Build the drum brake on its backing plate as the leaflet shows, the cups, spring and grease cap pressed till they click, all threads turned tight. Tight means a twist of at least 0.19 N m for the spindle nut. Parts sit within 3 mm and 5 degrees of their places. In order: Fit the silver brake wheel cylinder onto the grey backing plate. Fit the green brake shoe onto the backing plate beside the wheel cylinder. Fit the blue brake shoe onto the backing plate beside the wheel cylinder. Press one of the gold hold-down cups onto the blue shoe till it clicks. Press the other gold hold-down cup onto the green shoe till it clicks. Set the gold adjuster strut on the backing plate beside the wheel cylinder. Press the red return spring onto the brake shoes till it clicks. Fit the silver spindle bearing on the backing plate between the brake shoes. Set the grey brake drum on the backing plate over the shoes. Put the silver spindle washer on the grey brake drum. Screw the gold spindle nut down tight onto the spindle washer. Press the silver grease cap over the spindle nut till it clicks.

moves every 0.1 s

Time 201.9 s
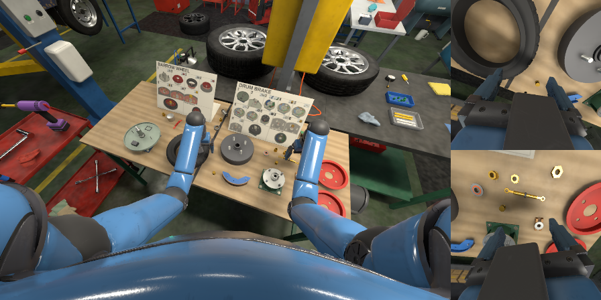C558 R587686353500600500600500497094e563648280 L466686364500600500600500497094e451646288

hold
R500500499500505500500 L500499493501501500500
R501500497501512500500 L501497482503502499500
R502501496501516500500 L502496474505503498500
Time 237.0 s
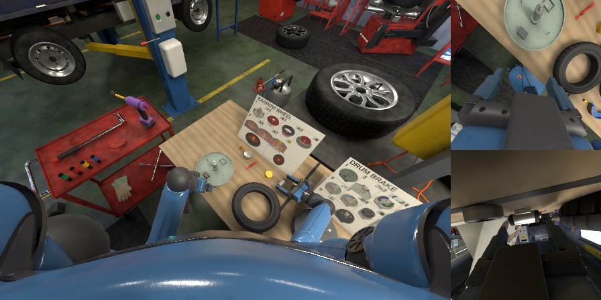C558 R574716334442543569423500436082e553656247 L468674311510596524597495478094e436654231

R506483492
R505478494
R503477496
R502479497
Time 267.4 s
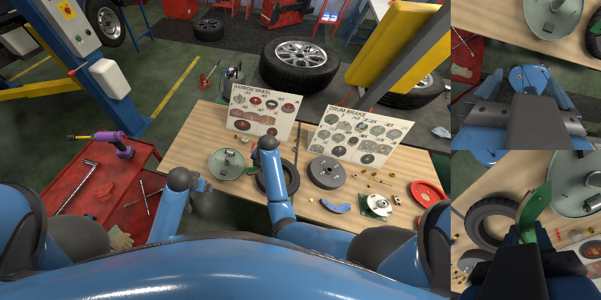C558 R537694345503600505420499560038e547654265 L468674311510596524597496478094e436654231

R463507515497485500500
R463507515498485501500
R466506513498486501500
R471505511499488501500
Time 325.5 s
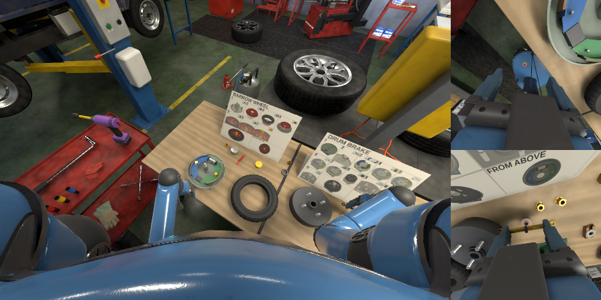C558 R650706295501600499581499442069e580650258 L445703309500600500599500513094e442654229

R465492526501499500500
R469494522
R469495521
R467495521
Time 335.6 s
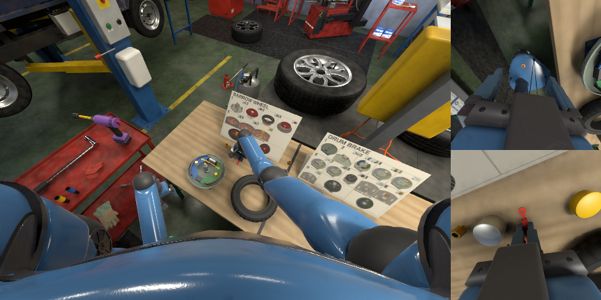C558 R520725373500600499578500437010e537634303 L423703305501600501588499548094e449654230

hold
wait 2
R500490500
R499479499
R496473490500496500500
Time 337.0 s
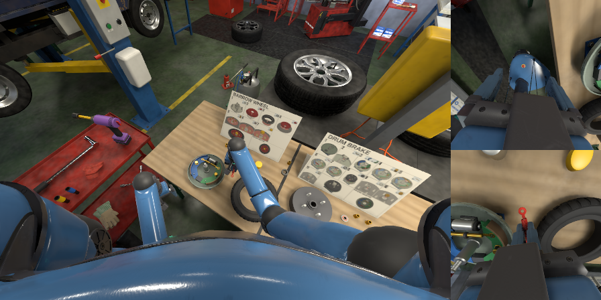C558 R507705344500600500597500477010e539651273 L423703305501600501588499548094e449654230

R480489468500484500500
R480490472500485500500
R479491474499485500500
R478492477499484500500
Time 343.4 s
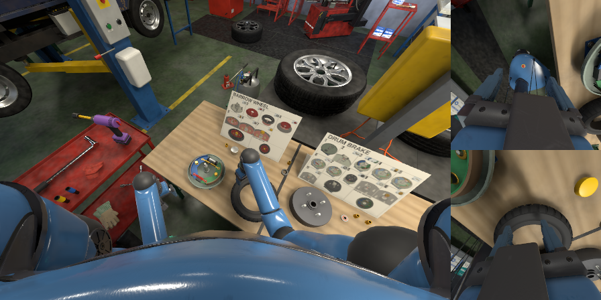C558 R523705332499600499583501556061e546655257 L423703305501600501588499548094e449654230

R543494506500509500500
R539494506500508500500
R534496507500507500500
R535499509500506499500
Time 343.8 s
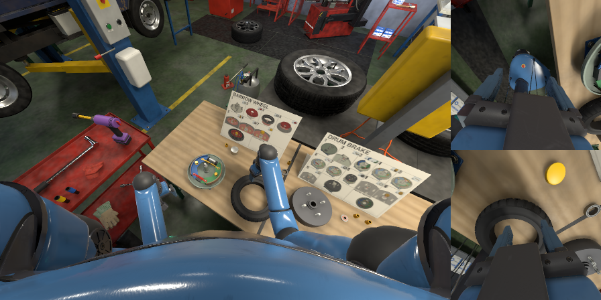C558 R539703335498600499589502545061e549655257 L423703305501600501588499548094e449654230

R538502511500506499500
R536504511500505499500
R534506511500505499500
R537509513500505499500
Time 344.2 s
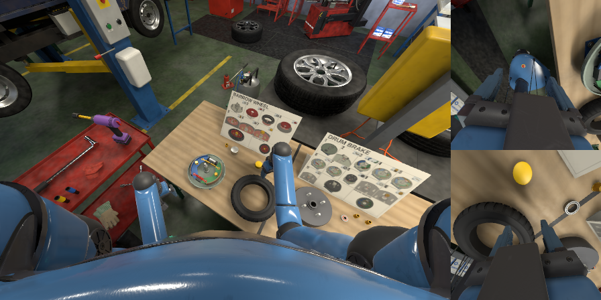C558 R555705340499600499592501538061e551655260 L423703305501600501588499548094e449654230

R541512515501505499500
R537512514501504500500
R532511512500503500500
R532511512500504499500
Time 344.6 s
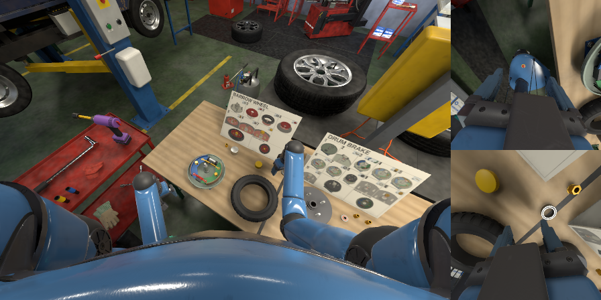C558 R571711346499600499595502532061e555653267 L423703305501600501588499548094e449654230

R533512513500504499500
R528511512500503499500
R520508508
R510503504501501500500
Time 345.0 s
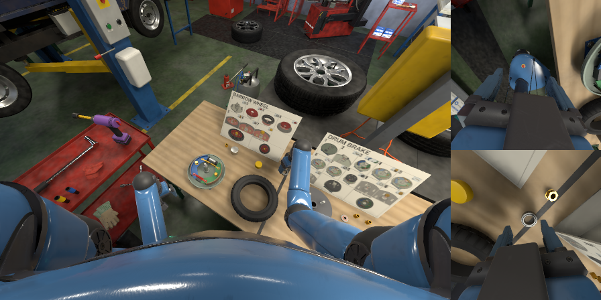C558 R582715350499600499596501529061e559651274 L423703305500600501588499548094e449654230

hold
hold
hold
R500500499
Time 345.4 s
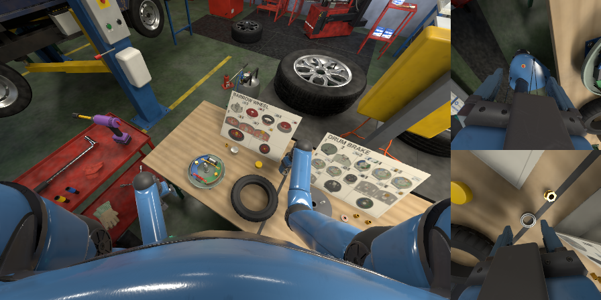C558 R582715351499600500596501528061e560651275 L423703305501600501588499548094e449654230

hold
R501505500
R503513501500500499500
R504517501
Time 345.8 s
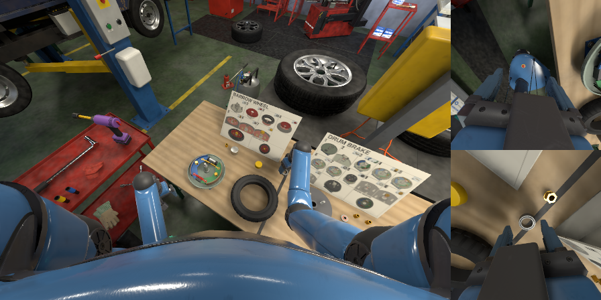C558 R583719351500600500596500528061e560651275 L423703305500600501588499548094e449654230

R502517501
R501515500
R500512500
R500507500
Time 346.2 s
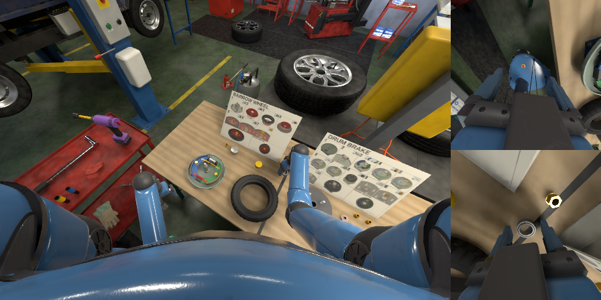C558 R584725351500600500596500528061e561650276 L423703305501600501588499548094e449654230

hold
R500500500
R500500500500500499460
R500500500500500500460
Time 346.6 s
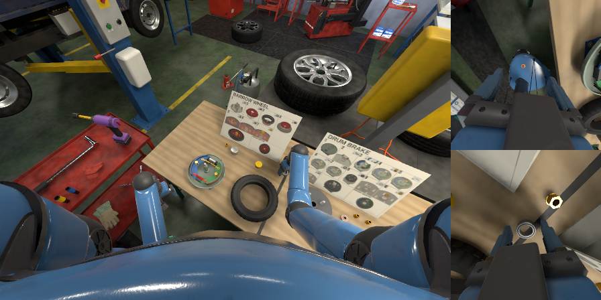C558 R584726351501600500596500528061e561650276 L423703305501600501588499548094e449654230

R500500500500500500460
hold
hold
R500500499500500500460
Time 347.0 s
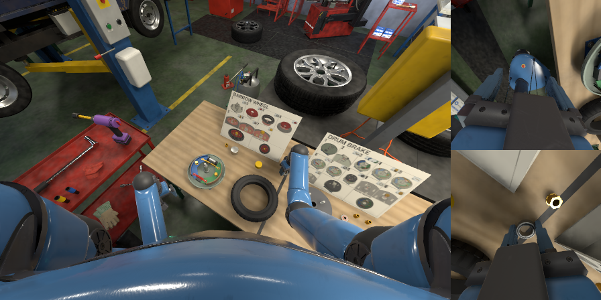C558 R584726351500600500596500528039e561650276 L423703305501600501588499548094e449654230

R500499500500500500490
R500499500500500500490
R500500500500500500490
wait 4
R500489500
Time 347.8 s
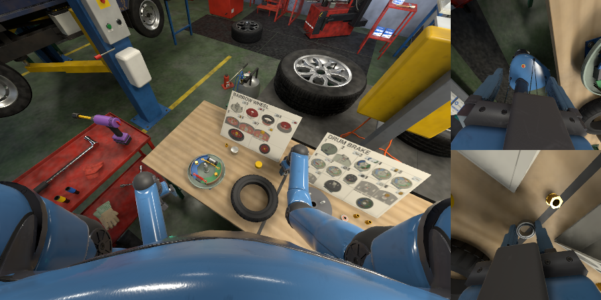C558 R584725351500600500596500528039e561650276 L423703305501600501588499548094e449654230

R498478500500501500500
R488472500500503500500
R476472499500504500500
R470479499500505500500
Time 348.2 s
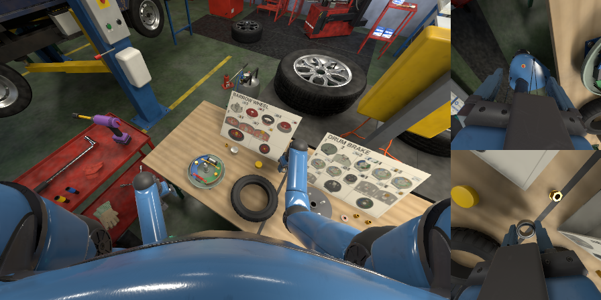C558 R577713351501600500597499524039e558651273 L423703305500600501588499548094e449654230

R468487499500507501500
R462489499499508501500
R458488500500508501500
R457488500500509500500
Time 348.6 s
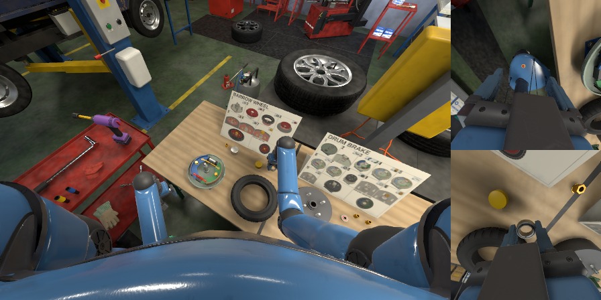C558 R560708350500600500599500512039e553652271 L423703305500600501588499548094e449654230

R459489499500509500500
R461490499500508501500
R463490499500508501500
R459488499500509501500
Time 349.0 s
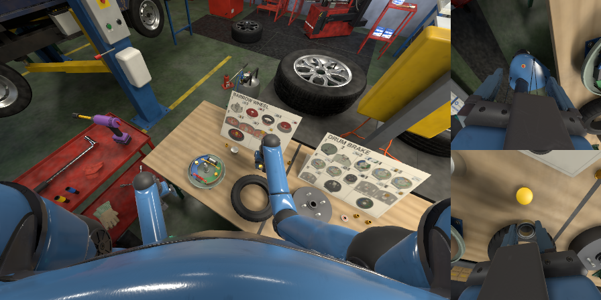C558 R542704350500600500600500498039e549652271 L423703305500600501588499548094e449654230

R455486499499509501500
R460487499499508500500
R465488500500507500500
R463486500500508501500
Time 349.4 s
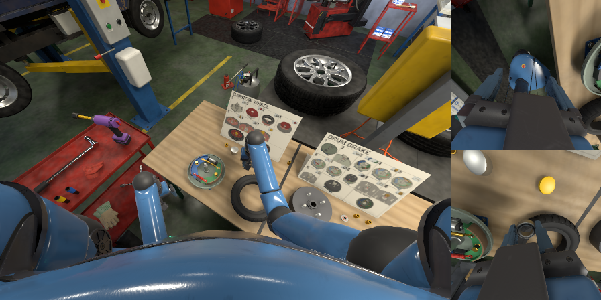C558 R525698350500600500599500486039e544651273 L423703305500600501588499548094e449654230

R458484499500508501500
R458484500500508501500
R462486500500507501500
R463487500500507501500
